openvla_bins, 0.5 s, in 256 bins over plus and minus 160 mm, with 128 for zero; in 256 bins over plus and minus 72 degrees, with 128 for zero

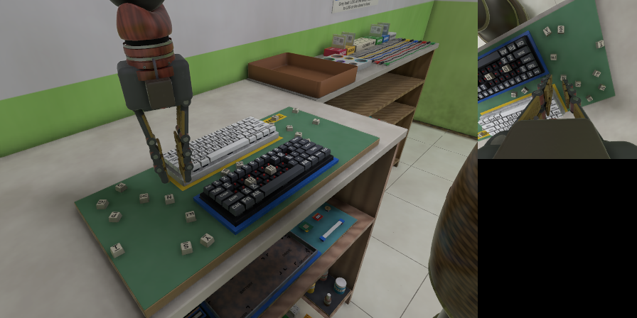R -110 16 488, 4 84 54, -93 23 -28, 22. Camera 364, -3 -84 -54

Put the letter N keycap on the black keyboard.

118 149 138 128 131 130 42
